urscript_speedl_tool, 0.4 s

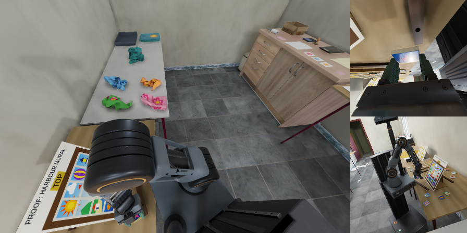R -175 678 -42, 20 89 -41, 90 1 44, 48. Base. Camera 753, 0 80 60, 100 0 0

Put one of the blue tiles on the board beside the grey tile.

speedl(in_tool([0.000, 0.000, -0.001, 0.00, 0.00, 0.00]), a=5)
rq_move(138)
set_base([-0.286, -0.010, 0.166])
